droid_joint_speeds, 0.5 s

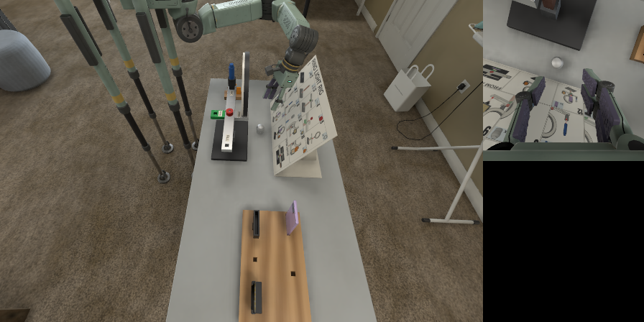R joints -13 96 83 102 65 93 79, 544 -322 881, -30 -5 -95, -17 99 1, 58. Torso joints 613. Base. Camera 347 -982 1475, 7 54 -84, 100 -10 2

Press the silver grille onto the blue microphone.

[0.07, -0.20, 0.22, 0.09, 0.18, -0.24, -0.15, 0.52, 0.000, 0.000, 0.000, 0.000]
